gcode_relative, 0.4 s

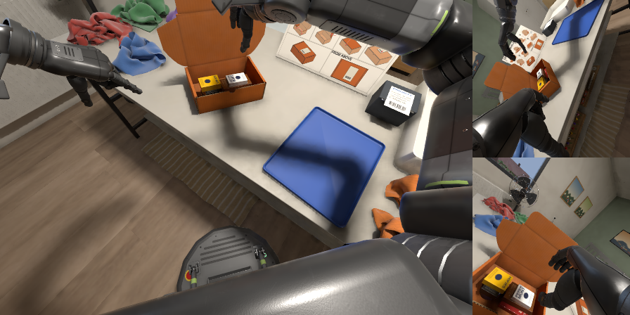R 623 -143 1004, 37 4 -93, 92 10 37, 55, tips 15 12 125, 21 82 126, 4 82 125, -12 82 122, -28 84 109. L 537 195 932, 23 4 -97, -19 98 0, 71, tips 15 12 123, 15 -105 124, 6 -43 75, -10 -40 67, -22 -39 61. Base. Camera 145 -16 1245, 45 -14 -88, -22 -97 4

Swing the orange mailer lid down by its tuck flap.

T1 G91 G1 X35.2 Y11.5 Z66.5 A0.4 B-4.5 C0.0 S43.8
T1 M100 (thumb) 0.0 3.6 0.0
T1 M100 (index) 0.0 -4.6 0.0
T1 M100 (middle) 0.0 -3.8 0.0
T1 M100 (ring) 0.0 -5.2 0.0
T1 M100 (little) 0.0 -5.1 0.0
T2 G91 G1 X9.2 Y-17.6 Z14.1 A-5.9 B0.6 C12.8 S47.3
T2 M100 (thumb) 0.1 -14.8 1.3
T2 M100 (index) 0.1 15.8 0.9
